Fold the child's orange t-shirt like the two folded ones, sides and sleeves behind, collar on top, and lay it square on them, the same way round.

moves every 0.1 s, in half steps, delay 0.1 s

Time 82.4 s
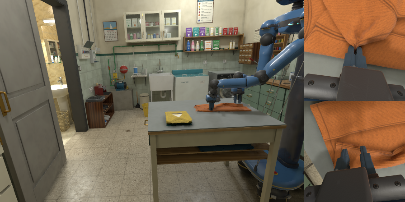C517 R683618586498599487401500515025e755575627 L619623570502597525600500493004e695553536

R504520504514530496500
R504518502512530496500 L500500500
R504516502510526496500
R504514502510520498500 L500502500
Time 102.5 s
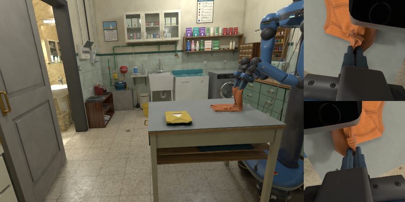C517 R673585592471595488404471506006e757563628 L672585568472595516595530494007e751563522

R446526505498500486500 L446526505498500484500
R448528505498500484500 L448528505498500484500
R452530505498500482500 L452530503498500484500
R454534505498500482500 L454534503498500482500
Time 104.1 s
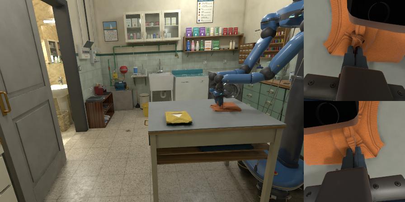C517 R641618595519597485402520507006e707545618 L639617571520597512598480494006e702545538

R496512502 L496514500500500494500
R498502500500500498500
hold
hold
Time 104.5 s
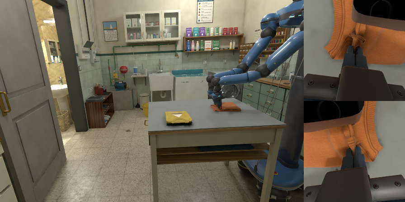C517 R640619595521597485403522507006e704543618 L638619571523596513597478494006e698542539

hold
hold
hold
R498498500500500502540 L498498500500500502540
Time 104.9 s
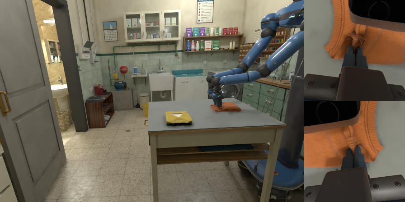C517 R640619595521597485403522507006e704543618 L638619571523597513597478494006e699543539

R496496500500500504540 L494496500500500504540
R492496502500500506540 L492496500500500506540
R490498502500500508540 L492498500500500508540
R494498500500500506534 L494498500500500506540
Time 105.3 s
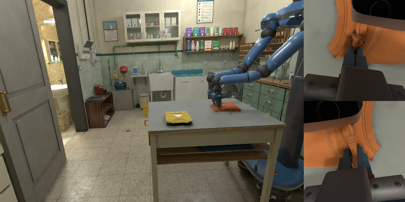C517 R638619595517597485402518507031e705544618 L637619571519597513598482494019e700544539

L498500500500500502531
hold
hold
L500498500
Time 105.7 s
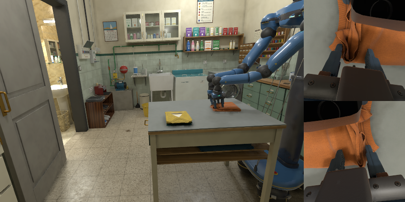C517 R638619595516598485402517507050e706544618 L636619571518598513598483494050e700544539

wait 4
R500500500
hold
hold
R494502502502500508500 L494502502502500508500
R488504502502500514500 L488504502502500516500
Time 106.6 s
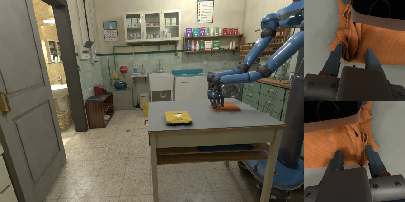C517 R638619595515598485402516507050e706545618 L636619571517598513598484494050e701545538

R486506502502500518500 L486506502502500518500
R482504500502500518500 L482504502502500518500
R480502502502500518500 L480502502502500518500
R478498502502500518500 L480500502502500518500
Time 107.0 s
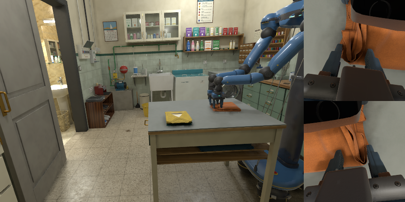C517 R634620595501599486400502507050e710548619 L632620571502599514600499494050e705548537

R478498502502500518500 L478498502502500516500
R478498502500500516500 L478498502500500514500
R478498502500500514500 L478498502500500514500
R478498502502500514500 L478498502502500514500
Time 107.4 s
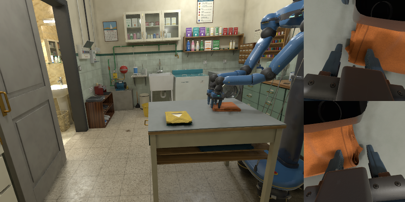C517 R629620595490599487401491507050e713549619 L628620572492599514599509494050e707549537

R478498502502500512500 L478498502502500512500
R478498502500500510500 L478498502500500510500
R478498502500500508500 L478498502500500510500
R478498502502500508500 L478496502502500510500
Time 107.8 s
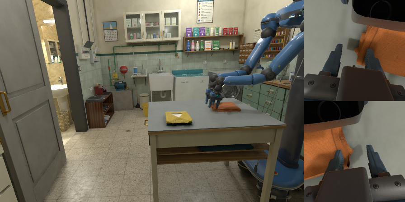C517 R624620596481597487402482506050e712549619 L622619572482597515598519494050e707549537

R478496504 L478496502
R480494502500500502500 L480494502
R484488502 L484488500
R488482502 L486482500
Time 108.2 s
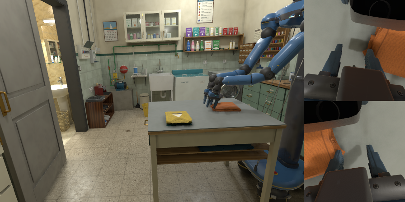C517 R619618596479597488402479506050e709547619 L618618572480597516598521494050e704547538

R492476500500500496500 L492476500498500496500
R498472500500500494500 L500472500498500494500
R500480500500500496500 L500480500500500496500
hold
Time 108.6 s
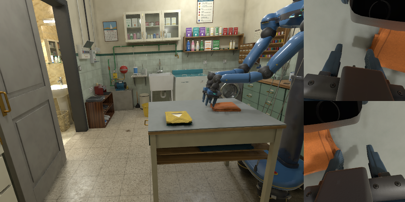C517 R618613596481597488402482506050e707545619 L617613572483597515598519494050e702545538

hold
hold
hold
hold
R502498500e500510500 L502498500e500510500
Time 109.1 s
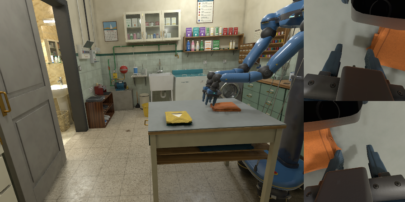C517 R618613596482598488402482506050e707545618 L617613572483597515598518494050e702545538

Re502520500 Le502520500
R500498500e502526500 Le502526500
Re500530500 Le500530500
Re500534500 Le500534500
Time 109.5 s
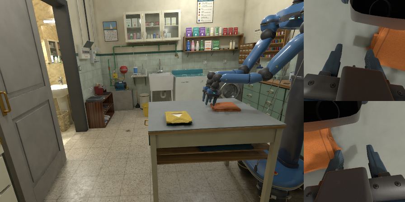C517 R618613596482598488402482506050e708551619 L617613572483597515598518494050e702550538

Re500538500 L500498500e498536500
Re498538500 Le498538500
Re498538500 Le496538502
Re496538500 Le496536502
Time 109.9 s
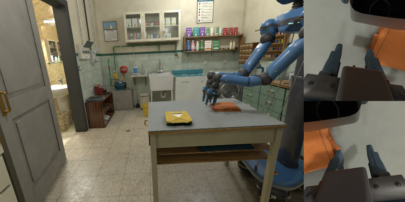C517 R618613596482598488402482506050e708559619 L617613572483597515598518494050e703559538

Re496536500 Le496536502
Re494536500 Le496536502
Re494536500 Le494536502
Re494532500 L500500500e494532502
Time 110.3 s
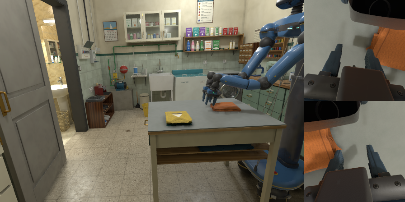C517 R618613596481598488402482506050e707567618 L617613572483597515598518494050e702567538

R500500500e494526500 Le494524502
Re496518500 Le494518502
R502502500e496514500 Le496512502
Re498508500
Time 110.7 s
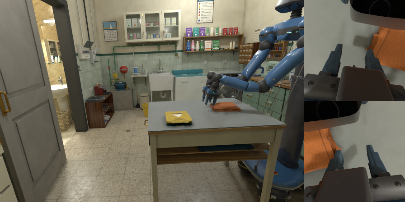C517 R618613596482598488402482506050e706572618 L617613572483597515598518494050e701572538

hold
hold
R508502498498500494506 L508504500500500494506
R516504498498500488500 L516506498498500488500
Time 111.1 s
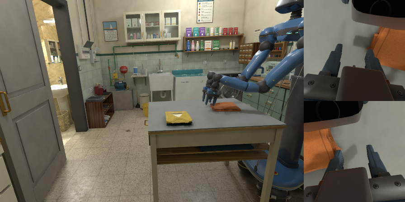C517 R619613596485598487401485506050e706572618 L618613572486598515599515494050e701572539

R520506498498500484500 L522508498498500484500
R524508498498500480500 L526508498498500480500
R528508498498500480500 L528508498498500478500
R530508496498500480500 L528508498498500478500
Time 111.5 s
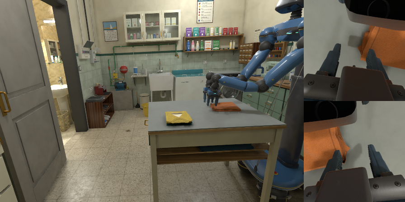C517 R624615596497599486400498506056e704570618 L623615572499599514600502494056e698570539

R528506496498500480500 L528508498498500480500
R526506498498500480500 L526506496498500480500
R522504498498500482500 L524506498498500482500
R518504498498500486500 L518504498500500486500
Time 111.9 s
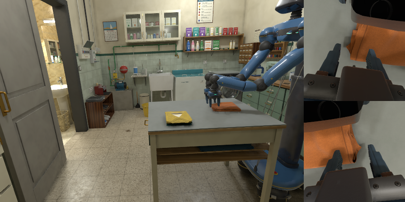C517 R630616595513598485401514506056e701568618 L629617572515598513599486494056e696568539

R510502500500500492500 L510502500
R504500500 L504500500500500498500
hold
hold
R500510504 L500510496
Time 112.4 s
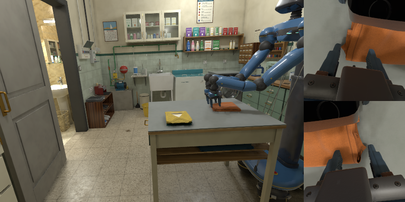C517 R631617595515598485401516506056e701568618 L630617571517598513599484494056e696567539

R502520508 L498520490
R502522508 L500522492
R500520504 L500520498
R500516500 L500516500
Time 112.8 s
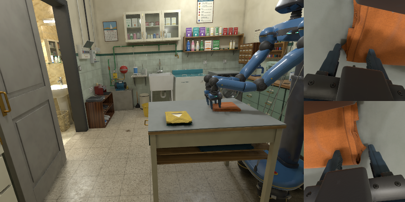C517 R631621596515598485401516506056e701568619 L630621570517598513598484494056e696568539

R500514500 L500514500
R500510500 L500510500
R502508500 L502508500
R500508500 L500508500
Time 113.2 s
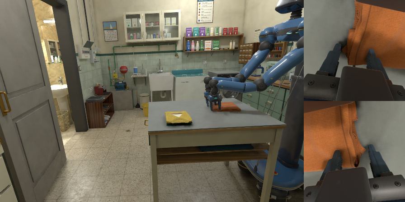C517 R631624596515598485401516506056e701569619 L629624570517598513598484494056e696568539

R500506500 L500506500
R500502500 L500502500
hold
hold
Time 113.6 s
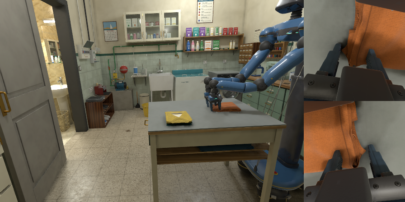C517 R631624596515598485401516506056e701568619 L629624570517598513599484494056e696568539

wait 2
R504502500498500496486 L504504500500500496490
R506502500498500494500 L508504500500500494490
R510504498500500492500 L510504500498500492490
R512504498500500492500 L512504500498500492500
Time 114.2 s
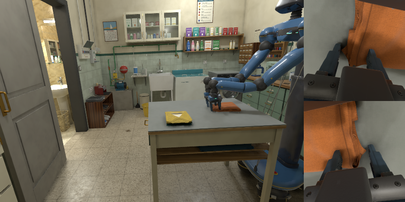C517 R632624596518597485402519506050e700568619 L630624570520597512598481494047e695567539

L512504500500500494490
R506502500498500496497 L510504500500500496493
hold
R504504500 L504504500
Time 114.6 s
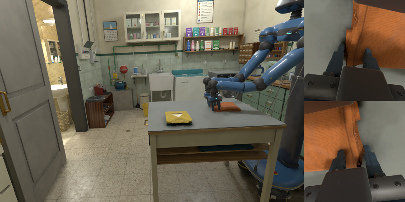C517 R633624596520597484402521506041e700567619 L631624570521597512598480494040e695567539

hold
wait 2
R506504498500500494490 L506504500500500494490
R510504498500500490500 L508502498500500490500
R512504498500500490500 L512504498500500488500
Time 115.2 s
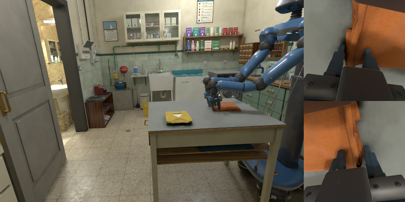C517 R633624596521597485403522506041e699566619 L631624570523597512597478494040e694566539

R512504498498500490500 L512504498500500490500
R510502498498500492497
L506504500500500496500
L506504500
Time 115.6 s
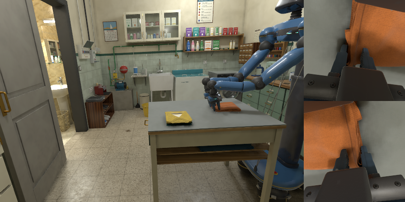C517 R634624596526595484404527506029e698565619 L632624570527595512596473494030e692565540

R504504500
hold
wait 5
R506504500500500494490 L508504498500500494490
R508502500500500490490 L510504498498500490500
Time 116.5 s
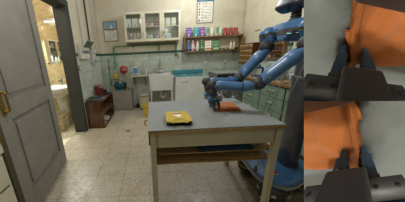C517 R634624596526595484404527506029e697565618 L632624570528595512596473494030e692564540

R510504500498500490490 L510504498498500488500
R510504498498500490500 L512504498500500488500
R510504498
L506502500500500496497
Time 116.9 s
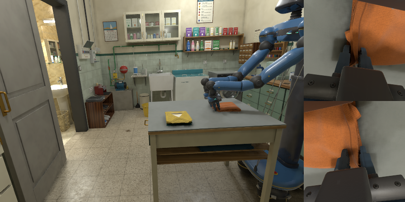C517 R635624596533593484406534506019e695563618 L634624570534593512594466494021e690562540

R504502500500500498500
hold
hold
hold
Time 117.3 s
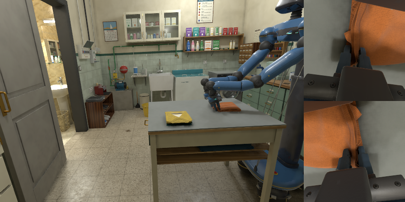C517 R636624596533593484406534506019e695562618 L634624570535593512594465494018e690562540

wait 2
R504502498500500498490 L502502500500500498491
R506502498500500496490 L504502500500500496491
R506500498500500494490 L506500500500500496491
R506500500 L506500498500500496492
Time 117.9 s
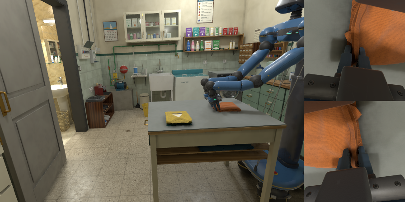C517 R636624596535592484407537506010e694562618 L635624570537592512593463494011e689561540

R504500500500500498495 L504502498500500496495
R502500500500500498495 L502502500500500498495
R500500500500500500495 L500502500500500500495
hold
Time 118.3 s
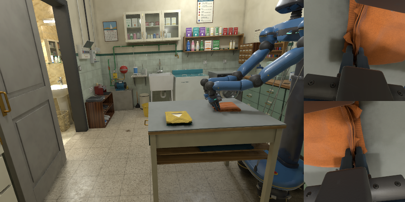C517 R637624596537592484408538506009e694561618 L635624570538592512592462494011e688560540

hold
hold
hold
hold
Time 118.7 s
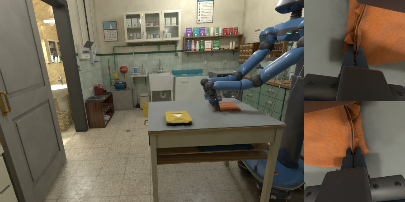C517 R637624596536592484408538506006e694562618 L635624570539592512592462494008e688560540

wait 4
R498496500500500504500 L500496498500498504500
R500488500500500508500 L500488498500498508500
R502480500500500512500 L502480500500500512500
R502474498502500514500 L502472500500500514500
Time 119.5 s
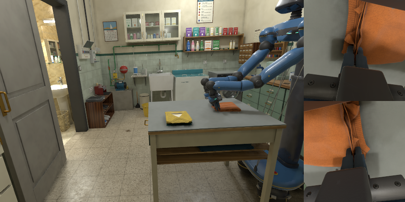C517 R637622596533593484406534506006e698565619 L635622570535593512594465494007e692564540

R502468498502500516500 L504468500502500516500
R504466500502500516500 L504466500502500518500
R504474500500500514500 L504470500502500518500
R502486498500500508500 L504482500
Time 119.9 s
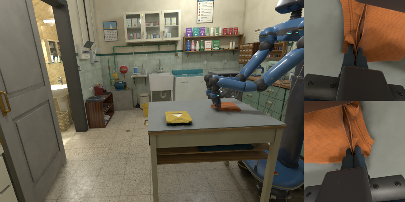C517 R638615596520597484403522506006e704570619 L636615570521597513598479494007e699570538

L502494500
L498500500500500500500
L498500500
hold
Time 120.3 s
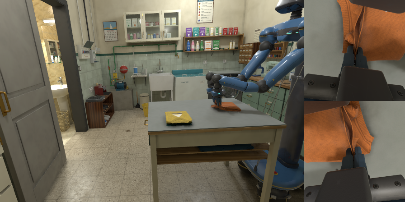C517 R637615596520597484402521506006e704571619 L636614570520597513598480494007e699571538

hold
hold
hold
hold
